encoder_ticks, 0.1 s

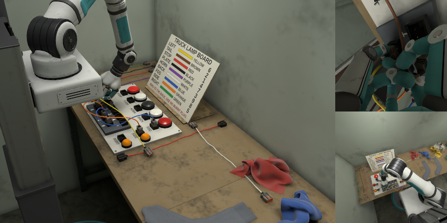R joints -41 62 103 38 46 91, 279 338 71, -57 10 -82, 5 -99 -16, 16, tips 0 -19 151, 25 -8 108, -5 -5 133, -11 19 145, 20 6 92. Torso joints 876. Base. Camera -124 -1027 894, 41 73 -54, 87 -49 1
1585,2749,3217,2484,2576,3080,16,0,-19,151,25,-8,108,-5,-5,133,-11,19,145,20,6,92,876,0,0,2048

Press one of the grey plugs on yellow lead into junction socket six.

1586,2753,3214,2486,2579,3077,1,0,-5,144,26,-8,109,-1,0,138,-4,4,137,19,7,94,876,0,0,2048
